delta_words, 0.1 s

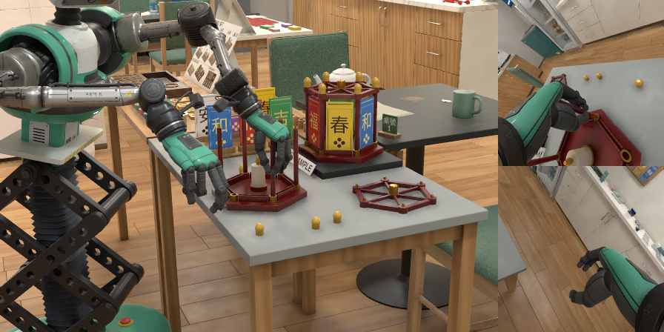R -100 483 1242, 1 100 -1, 77 -2 -64, 50, tips 15 14 124, 24 79 125, 6 80 125, -10 40 66, -22 39 59. L 39 533 1571, 0 100 1, -91 0 41, 3, tips 16 -37 124, 24 -55 125, 7 -56 125, -10 -43 55, -22 -42 51. Base. Camera 1398, -1 32 95, 100 3 0

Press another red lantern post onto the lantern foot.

R right 1 down 1 near 1 tipaway 0 open 1t500499500i500500500m500501500r500500500l500500500 L down 13 away 1 tipaway 0 close 3t501491497i499503499m500503499r500500500l500500500 B500500500
